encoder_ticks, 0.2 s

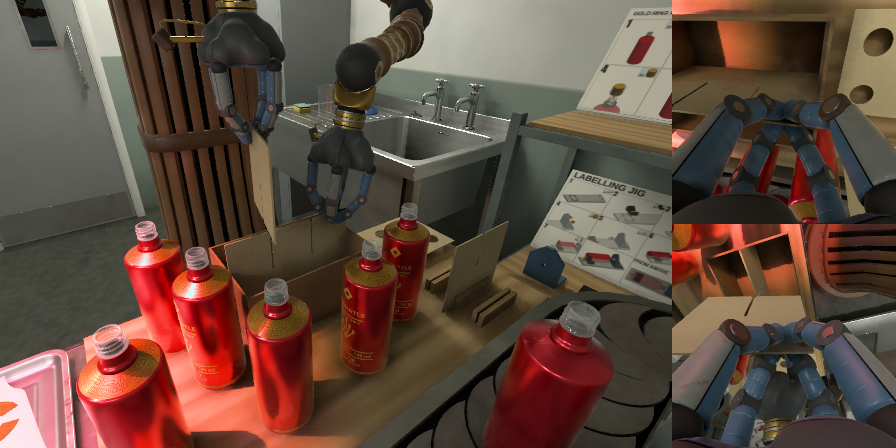R joints 46 52 -111 124 48 -96 -40, 433 -53 359, 0 0 -100, -55 84 0, 4, tips 0 -11 178, 12 0 178, 0 12 178, -12 1 178. L joints 63 41 -120 103 40 -71 15, 481 86 180, 2 -20 -98, -74 65 -15, 2, tips 0 11 176, 10 1 176, -1 -11 176, -11 -1 176. Torso joints 689. Base. Camera 1022 -260 519, -73 48 -49, 54 84 1
2571,2643,790,3464,2595,952,1591,4,0,-11,178,12,0,178,0,12,178,-12,1,178,2761,2514,685,3216,2507,1242,2220,2,0,11,176,10,1,176,-1,-11,176,-11,-1,176,689,0,0,2048

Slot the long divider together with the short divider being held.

2568,2630,768,3440,2569,978,1588,0,3,4,168,-6,3,167,2,-10,163,7,-2,166,2762,2508,678,3199,2500,1257,2215,0,-2,-9,163,-19,-11,153,3,21,150,23,8,148,689,0,0,2048
